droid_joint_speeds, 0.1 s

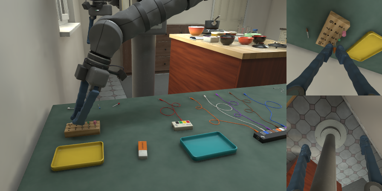R joints 109 -11 -96 102 -100 91 -148, 290 178 211, 0 0 -100, 78 -62 0, 124. L joints 19 94 -44 98 97 -48 29, 465 614 57, 41 2 -91, -13 99 -3, 8. Camera 486 1138 336, -36 -85 -39, -92 39 1

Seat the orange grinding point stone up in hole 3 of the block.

[0.00, 0.00, 0.00, 0.00, 0.00, 0.00, 0.00, 0.00, -0.01, -0.01, -0.01, -0.01, -0.01, 0.01, -0.01, 0.93]
